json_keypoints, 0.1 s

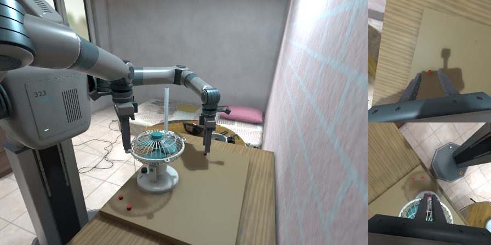R 384 70 223, 0 0 -100, -82 57 0, 14. L 530 448 77, 0 0 -100, 56 -83 0, 56. Base. Camera 889 -386 611, -46 78 -41, 85 52 3
{"right": {"points": [384.1, 70.3, 343.1, 398.1, 60.6, 223.1, 370.4, 79.8, 223.1]}, "left": {"points": [530.0, 447.9, 197.1, 551.3, 416.7, 77.0, 509.0, 479.6, 77.1]}, "base": [0.0, 0.0, 0.000]}

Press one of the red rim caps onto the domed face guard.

{"right": {"points": [383.2, 69.9, 329.8, 391.8, 64.2, 209.8, 375.3, 75.6, 209.8]}, "left": {"points": [529.9, 447.8, 197.2, 551.3, 416.7, 77.1, 508.9, 479.5, 77.2]}, "base": [-0.2, -0.1, 0.000]}
